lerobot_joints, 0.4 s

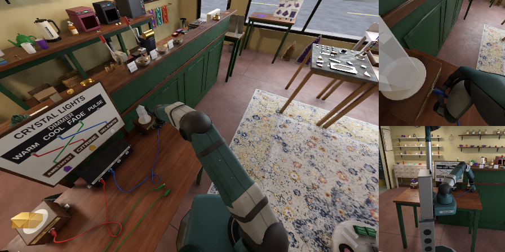R joints -50 59 68 33 81, 486 555 852, -34 52 -79, 80 -27 -53, 1, tips 17 35 106, 19 56 108, 6 45 63. Torso joints 626. Base. Camera 13 192 1577, 60 16 -78, 25 -97 0
{"j1.pos": -49.6, "j2.pos": 59.1, "j3.pos": 68.5, "j4.pos": 33.5, "j5.pos": 81.1, "grip.pos": 1, "thumb_x.pos": 17.3, "thumb_y.pos": 34.5, "thumb_z.pos": 105.8, "index_x.pos": 18.5, "index_y.pos": 56.0, "index_z.pos": 107.7, "middle_x.pos": 6.5, "middle_y.pos": 45.0, "middle_z.pos": 63.1, "t1.pos": 626.5, "forward.pos": 0.0, "left.pos": 0.0, "turn_left.pos": 0.0}

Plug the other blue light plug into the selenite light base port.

{"j1.pos": -50.0, "j2.pos": 60.4, "j3.pos": 65.7, "j4.pos": 34.9, "j5.pos": 81.4, "grip.pos": 1, "thumb_x.pos": 19.8, "thumb_y.pos": 50.2, "thumb_z.pos": 97.1, "index_x.pos": 22.6, "index_y.pos": 39.0, "index_z.pos": 96.7, "middle_x.pos": 6.5, "middle_y.pos": 45.0, "middle_z.pos": 63.6, "t1.pos": 626.6, "forward.pos": 0.0, "left.pos": 0.0, "turn_left.pos": 0.0}
